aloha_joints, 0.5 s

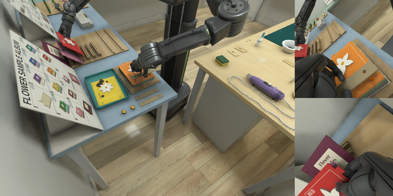R joints 37 58 -53 80 -55 28 -123, 598 -262 895, 30 95 -5, 68 -25 -69, 0, tips 13 36 104, 20 44 105, 6 44 105, -8 35 47, -18 35 43. L joints 72 57 -91 88 120 -64 -83, 469 231 860, -2 -1 -100, 18 98 -2, 10, tips 15 -23 91, 15 -53 92, 6 -38 54, -9 -35 49, -18 -34 44. Torso joints 726. Base. Camera 845 656 1368, -45 -46 -77, -72 69 1
[1.251, 0.995, -1.592, 1.536, 2.098, -1.121, -1.445, 0.12, 0.015, -0.023, 0.091, 0.015, -0.053, 0.092, 0.006, -0.038, 0.054, -0.009, -0.035, 0.049, -0.018, -0.034, 0.044, 0.639, 1.005, -0.925, 1.398, -0.958, 0.483, -2.141, 0.00, 0.013, 0.036, 0.104, 0.020, 0.044, 0.105, 0.006, 0.044, 0.105, -0.008, 0.035, 0.047, -0.018, 0.035, 0.043, 0.726, 0.000, 0.000, 0.000]

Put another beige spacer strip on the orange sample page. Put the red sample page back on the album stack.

[1.224, 0.974, -1.589, 1.494, 2.109, -1.128, -1.480, 0.00, 0.015, -0.027, 0.089, 0.016, -0.048, 0.090, 0.006, -0.038, 0.054, -0.009, -0.035, 0.049, -0.018, -0.034, 0.044, 0.639, 1.005, -0.924, 1.399, -0.958, 0.483, -2.142, 0.00, 0.018, 0.068, 0.084, 0.015, 0.026, 0.096, 0.003, 0.027, 0.094, -0.009, 0.035, 0.047, -0.018, 0.035, 0.043, 0.726, 0.000, 0.000, 0.000]
